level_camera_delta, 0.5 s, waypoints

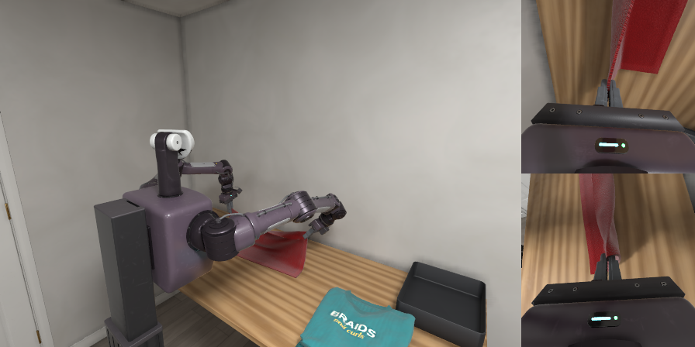R 219 609 1197, -58 75 30, 63 18 75, 3. L -182 602 1511, 9 99 14, -57 17 -80, 3. Base. Camera 779, 0 24 97, 100 0 0

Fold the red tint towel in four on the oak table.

R517529524510499491497 L516526522493500505497 B500500500
